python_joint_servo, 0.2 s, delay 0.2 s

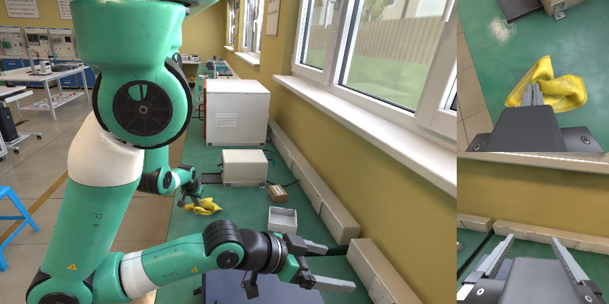R joints 0 -33 138 0 -38 0, 322 -199 288, 92 0 -39, 0 -100 0, 80. L joints 64 -20 93 1 -44 -2, 118 432 18, 22 43 -88, 89 -46 0, 2. Torso joints 431. Base. Camera 27 -521 698, 21 89 -41, 98 -21 3
right.servo_j([0.002, -0.575, 2.411, 0.005, -0.669, -0.002])
right.gripper.move(0.080)
left.servo_j([1.110, -0.348, 1.627, 0.013, -0.775, -0.030])
left.gripper.move(0.002)
torso.move(0.431)
base.move(0.000, 0.000, 0.000)

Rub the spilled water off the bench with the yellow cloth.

left.servo_j([1.105, -0.345, 1.618, 0.005, -0.773, -0.015])
left.gripper.move(0.001)
